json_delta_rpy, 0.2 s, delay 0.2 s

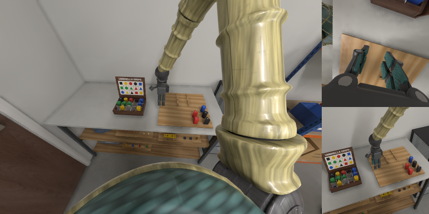R 666 -280 111, -3 2 -100, 88 -47 -4, 44. Base. Head -24 46. Camera 124 -34 660, 64 -28 -72, -41 -91 0

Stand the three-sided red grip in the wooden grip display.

{"arm": {"position": {"x": -30.1, "y": -37.2, "z": -0.4}, "rotation": {"roll": -0.2, "pitch": -0.4, "yaw": 0.0}}}
